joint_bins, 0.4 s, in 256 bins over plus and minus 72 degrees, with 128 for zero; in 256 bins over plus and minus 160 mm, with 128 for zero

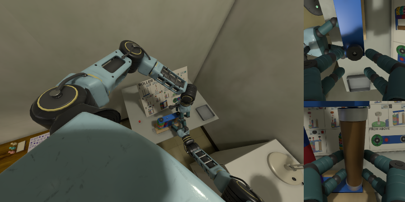R joints 30 6 -96 38 -137 -43 -85, 435 85 71, 50 85 -14, 86 -50 0, 25, tips 18 -22 130, 19 20 130, -19 19 129, -19 -19 130. L joints 82 27 -114 94 77 -59 -56, 452 79 180, 6 -5 -100, 62 78 0, 33, tips 19 25 131, 19 -25 131, -19 -25 131, -19 25 131. Torso joints 862. Base. Head 39 58. Camera 107 44 787, 41 34 -85, 63 -77 0

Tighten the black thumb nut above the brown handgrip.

128 128 128 129 128 128 128 22 128 128 128 128 128 128 128 128 128 128 128 128 125 129 132 128 122 118 217 76 128 128 128 128 128 128 128 128 128 128 128 128 128 128 128 128 128 128
